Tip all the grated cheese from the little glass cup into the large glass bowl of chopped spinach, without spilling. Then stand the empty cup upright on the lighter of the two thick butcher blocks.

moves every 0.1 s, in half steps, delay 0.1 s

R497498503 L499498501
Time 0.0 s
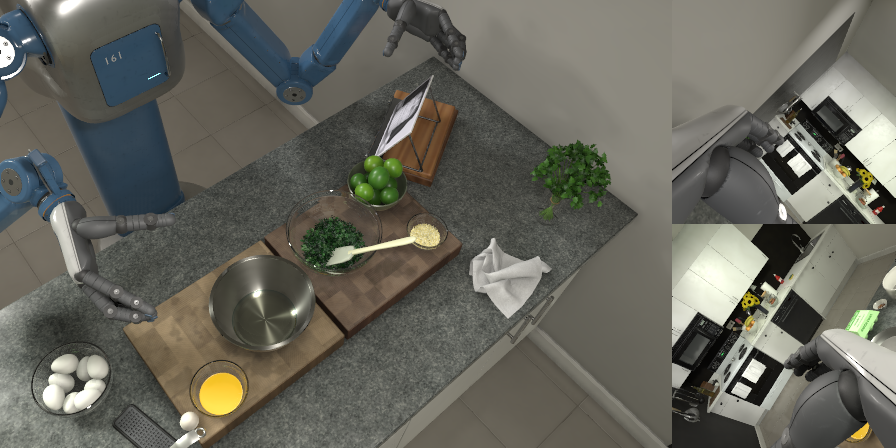C556 R435734380598516494490523403136t521485675i530648677m506649678r482650673l460647646e293791412 L563743532492512401401505509136t521515675i530352677m506351678r482350673l460353646e484837604

L498502496503500500500
L498508487506500500500
L500518470510498501500t500497501i500503501m500504500r500504500l500503501
L504530450517496502500t500496501i500505501m500505500r500505500l500503502
L506542433524494500500t500495501m500505500r500505500
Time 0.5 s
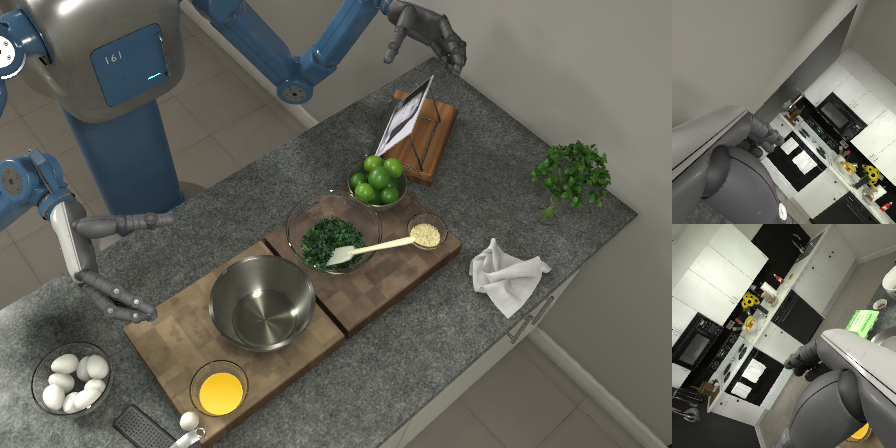C556 R435734380598517494490524403136t521485675i530648677m506649678r482650673l460647646e293791412 L563748525493519402400504508136t521513676i530355678m506354678r482354673l460356647e485836604

L507552420530494500500t500496501i500505500m500505500r500505500
L508556413531492501500t500496501i500502500m500501500r500504500l500502501
L508556410533492502500t500486502i500506501m500503500l500503502
L508556410531492501500t500499500i500501500m500501500l501500500
L508558410533494500500t500495501i500504501m500503500l500502501
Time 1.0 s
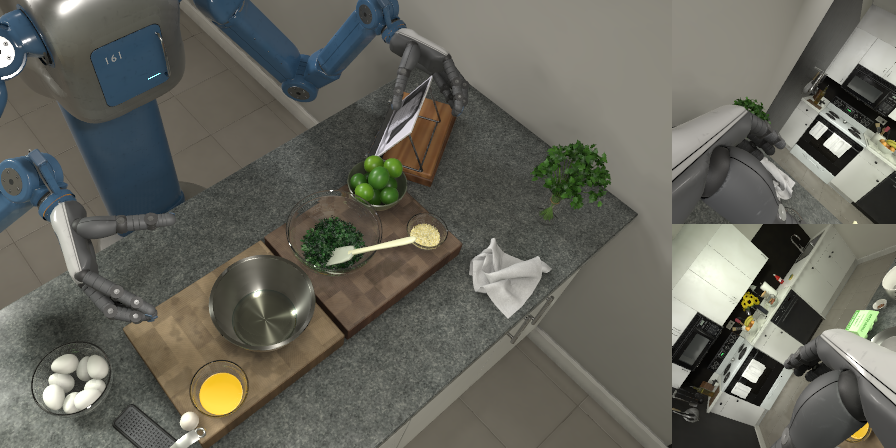C556 R435734380598517494490524403136t521485675i530648677m506649678r482650673l460647646e293791412 L566764503498545411400501503119t522501678i530362679m506359678r482359673l460358649e492832602

L508558410533494500500t500506498i500498499m500501500
L508556410534492501500t500503499
L508558410533492502500
L508558410531492501500i500499500
L508562413531494501500
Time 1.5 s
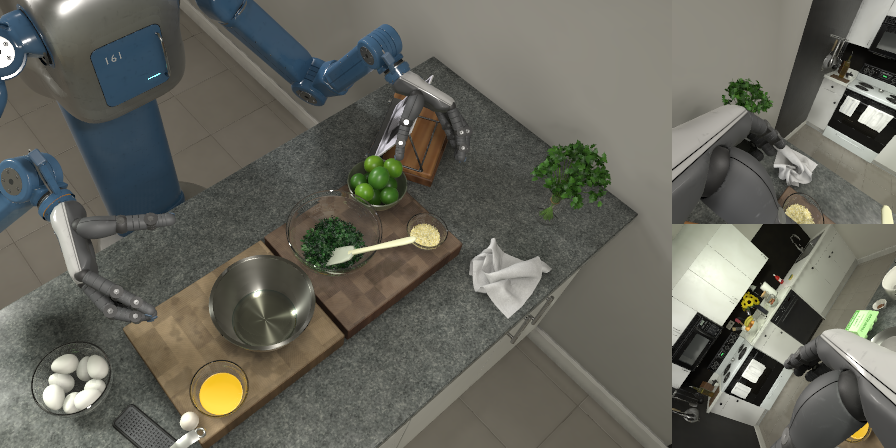C556 R435734380598517494490524403136t521485675i530648677m506649678r482650673l460647646e293791412 L570782480502569428400499497126t521507677i530360678m506360678r482359673l460359649e501824589

L507566417533494500500
L505566429530494500500
L504564442527494500500
L504550460518494500500
L502534477513496501500
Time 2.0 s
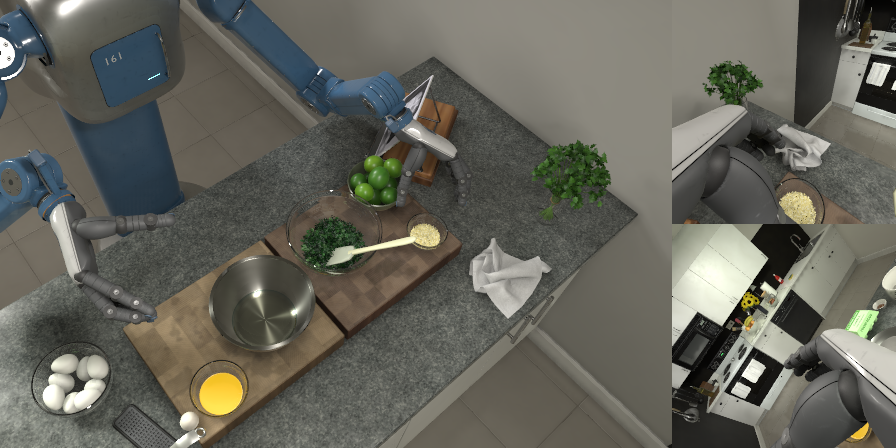C556 R435734380598516494490524403136t521485675i530648677m506649678r482650673l460647646e293790412 L572800464504585448400500492126t521507677i530360678m506360678r482359673l460359649e504819575

L500516492
L497504497501500499500
L499498501
hold
hold
hold
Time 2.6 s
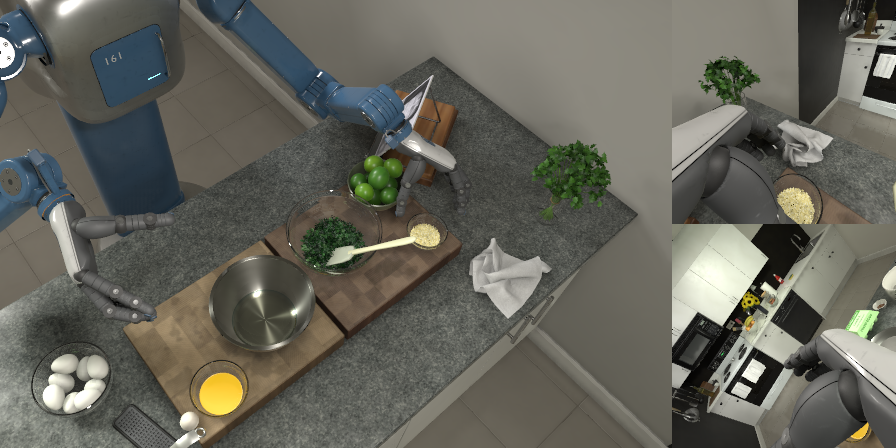C556 R435734380598516494490524403136t521485675i530648677m506649678r482650673l460647646e293790412 L572803462505586450400500491126t521507677i530360678m506360678r482359673l460359649e504819573

hold
L499496504
hold
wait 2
L500504503
L500514503
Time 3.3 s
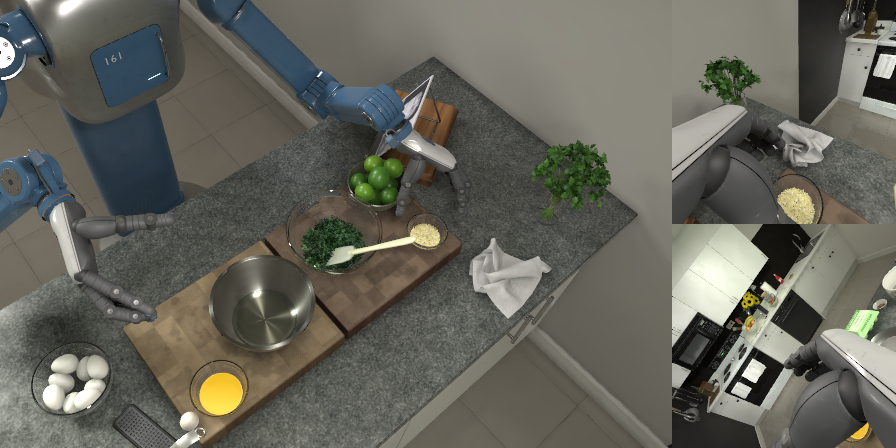C556 R435734380598516494490524403136t521485675i530648677m506649678r482650673l460647646e293790412 L572803463505586450400500491126t521507677i530360678m506360678r482359673l460359649e504819574

L499532501
L499546501
L499556501
L499556501500500500500
L499552499e486514512
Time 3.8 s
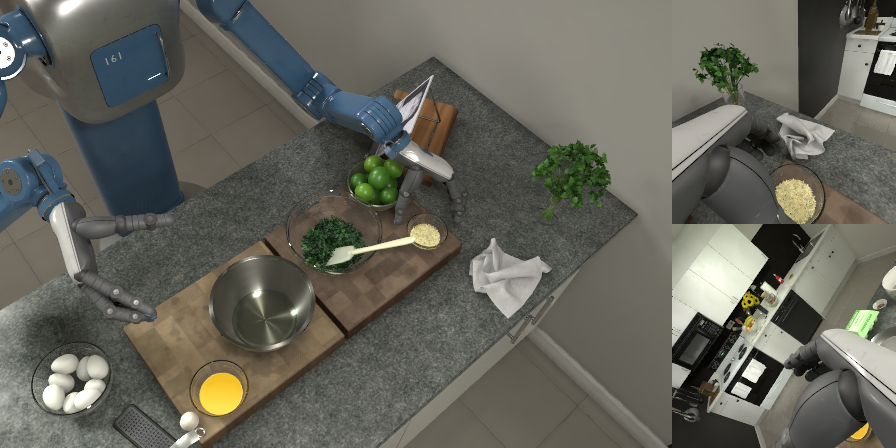C556 R435734380598516494490524403136t521485675i530648677m506649678r482650673l460647646e293790412 L572815462504587450400500491126t521507677i530360678m506360678r482359673l460359649e500824577

L499542499
L499532499
L497524497t500499500i500502500m500502500r500502500l500498499
L500514497t500495500i500505500m500505500r500506500l500501501
L500508500t500492500i500508500m500509500r500509500l501504502
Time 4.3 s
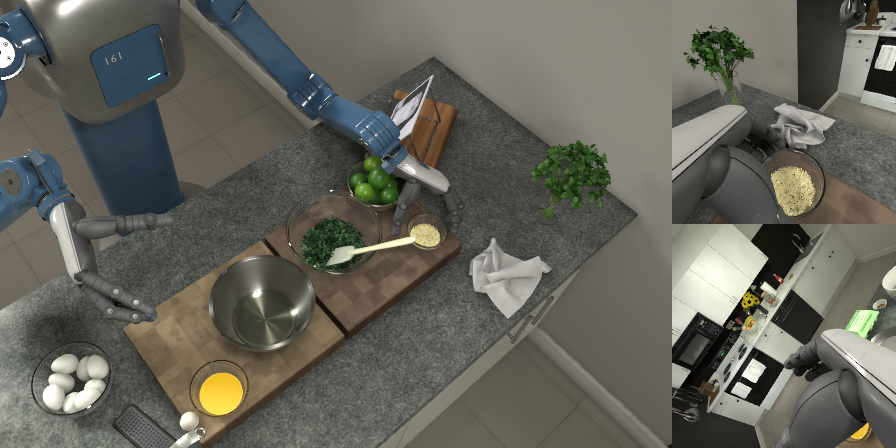C556 R435734380598516494490524403136t521485675i530648677m506649678r482650673l460647646e293790412 L572824461505587450400500491121t521505677i530363678m506362678r482361673l460358649e497827579

Lt500490500i500509500m500510500r500510500l501508504
Lt500490500i500510500m500511500r500510500l500508503
Lt500490500i500510500m500510500r500510500l500509503
Lt500490500i500499500m500510500r500510500l500507503
Lt500502500m500505500r500505500l500508502
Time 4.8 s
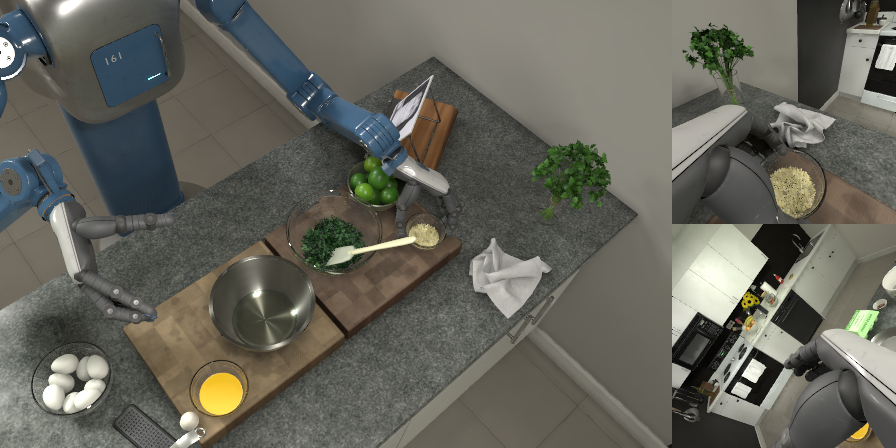C556 R435734380598516494490524403136t521485675i530648677m506649678r482650673l460647646e293790412 L572824461505587450400500491093t521491677i530374678m506378678r482378672l461372654e497827579

Lt500501500i500502500m500499500r500504500l500507501
Lt500494500i500507500m500501500
L499492501t500485500i500511500m500503500
L499482504t501481499i500511500m500505499
L497462506m500505499
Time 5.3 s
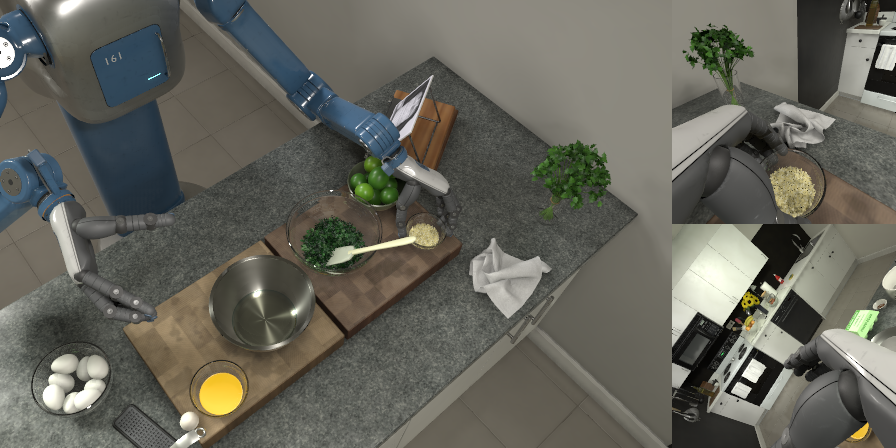C556 R435734380598516494490524403136t521485675i530648677m506649678r482650673l460647646e293790412 L572823461505587450400500491091t521489677i530375678m506379678r482382673l461379655e497826579

L499444507t502482499i500513500m500508499r500502500l500502500
L499424507
L499410510e534464474
R499498501 L496402510e537458474
L492406509503504500500
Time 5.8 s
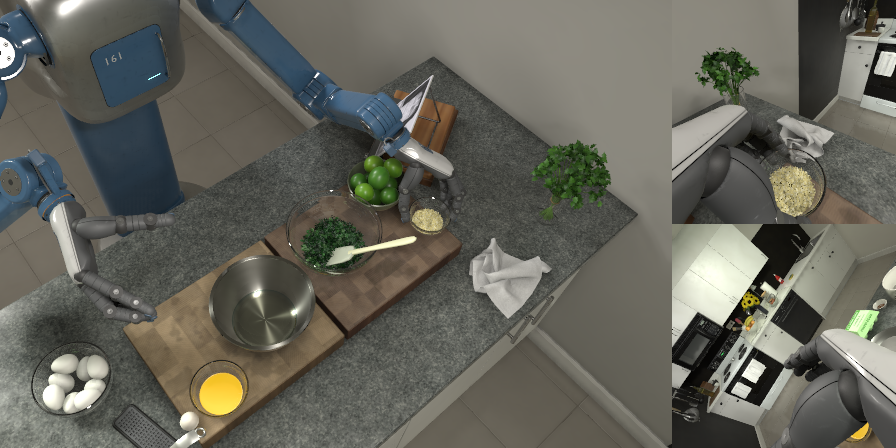C556 R435734380598516494490524403136t521485675i530648677m506649678r482650673l460647646e293790412 L571804463505587450400500491090t521489677i530375678m506379678r482384673l461381655e504820574

L482424505506512500500
L473448503508518500500
L463472502511522497500
L456486501514526496500
L452496500514528496500
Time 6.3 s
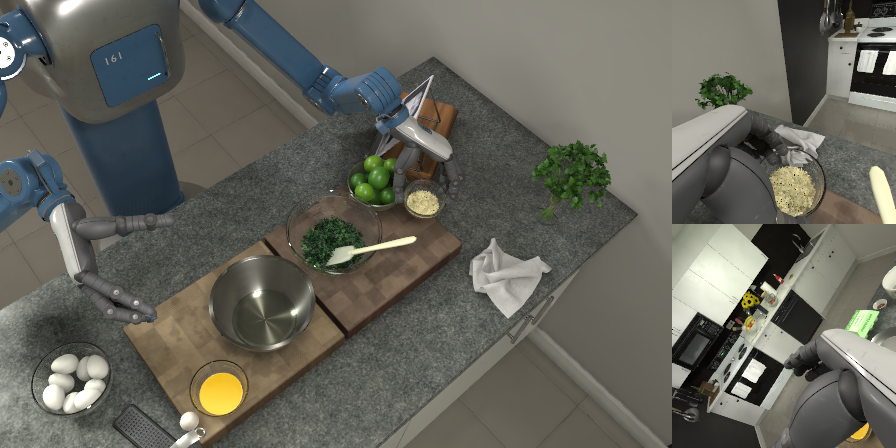C556 R435734380598516494490524403136t521485675i530648677m506649678r482650673l460647646e293790413 L563793464500591458400503507090t521489677i530375678m506379678r482384673l461381655e509813573

L452496500513528498500
L452496500513528498500
L452496500515528498500
L452498500515530498500
L452496500514530496500
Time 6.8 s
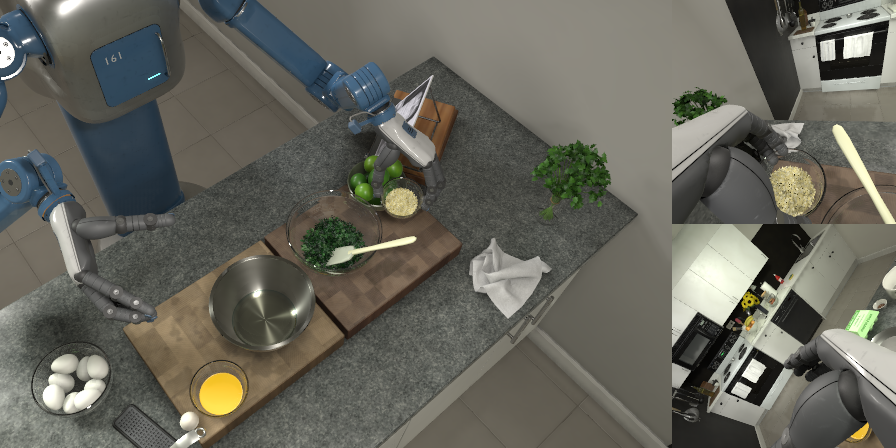C556 R435734380598516494490524403136t521485675i530648677m506649678r482650673l460647646e293790413 L550793464494596471405503532090t521489677i530375678m506379678r482384673l461381655e511811574

L450498498514528496500
L450498498514528499500
L450496498514528499500
L450496498514528496500e514482491
L450496498514528496500
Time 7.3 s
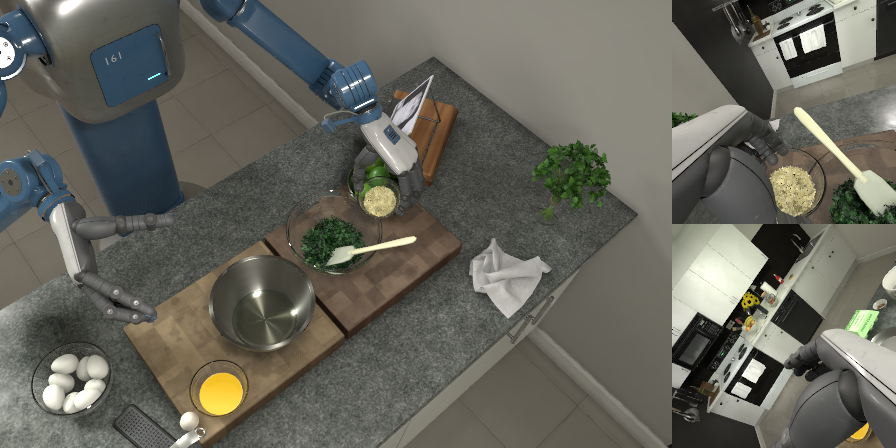C556 R435734380598516494490524403136t521485675i530648677m506649678r482650673l460647646e293790412 L537793463492599486417501556090t522489677i530375678m506379678r482384673l461381655e514808573

L452498500515528498500
L450496498514528499500e516472491
L450498498514528499500e527462503
L455496500513524498500e532456507
L462496501510520498500e529458507
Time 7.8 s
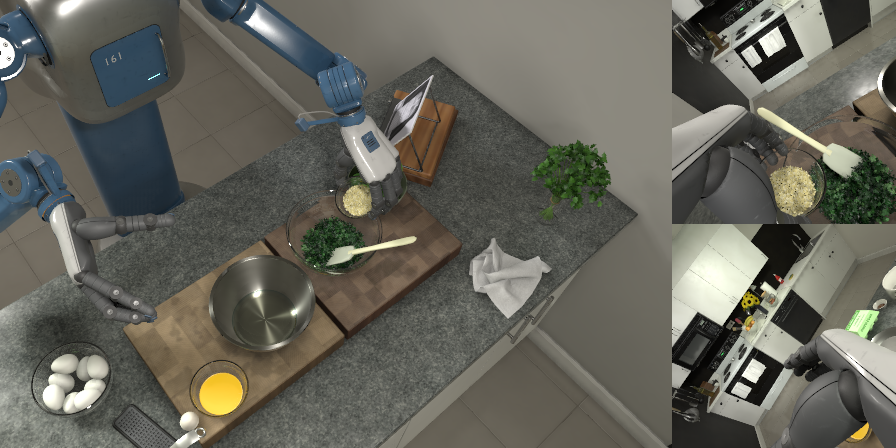C556 R435734380598516494490524403136t521485675i530648677m506649678r482650673l460647646e293791412 L525794463494600502433494574090t522489677i530375678m506380678r482384673l461381655e519800572

L475496501506514500500e522466506
L485496502504510501500e514476505
Le507488501
L497496503
hold
